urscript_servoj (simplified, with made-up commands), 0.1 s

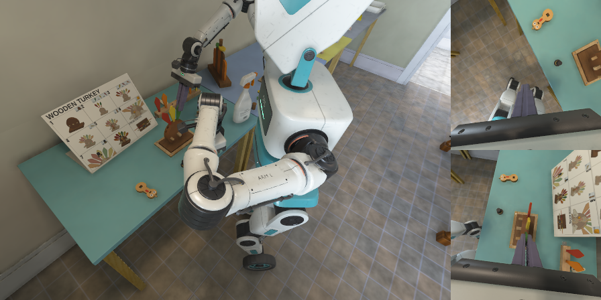R joints -34 134 26 117 -59 40 -9, 457 -215 182, 24 27 -93, 76 -65 0, 4. L joints 106 31 -94 126 -77 86 -56, 315 84 182, 0 0 -100, 50 -87 0, 0. Torso joints 360. Base. Camera 306 578 820, -6 -65 -75, -100 1 7
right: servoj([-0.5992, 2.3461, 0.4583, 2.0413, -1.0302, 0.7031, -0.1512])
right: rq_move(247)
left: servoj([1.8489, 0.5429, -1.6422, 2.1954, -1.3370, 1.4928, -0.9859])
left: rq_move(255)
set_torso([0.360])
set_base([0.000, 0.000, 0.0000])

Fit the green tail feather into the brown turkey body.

right: servoj([-0.6031, 2.3479, 0.4561, 2.0419, -1.0319, 0.6985, -0.1505])
right: rq_move(255)
left: servoj([1.8499, 0.5429, -1.6411, 2.1924, -1.3347, 1.4942, -0.9886])
left: rq_move(254)
set_base([0.000, 0.000, 0.0003])
